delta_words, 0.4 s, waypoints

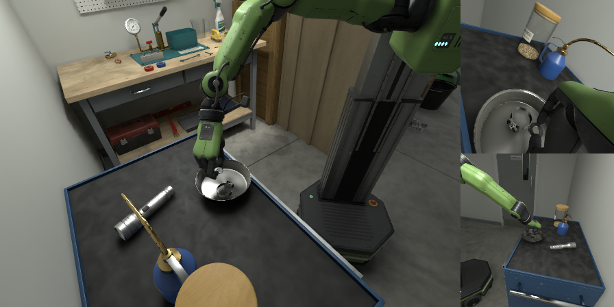R -59 439 424, 7 100 -3, -29 -1 -96, 9, tips 18 29 107, 18 63 108, 6 45 63, -10 43 56. Camera 491, -4 66 75, 100 6 0

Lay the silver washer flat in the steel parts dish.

R right 2 down 2 near 1 tipaway 0 close 9t500504497i501493497r500500500
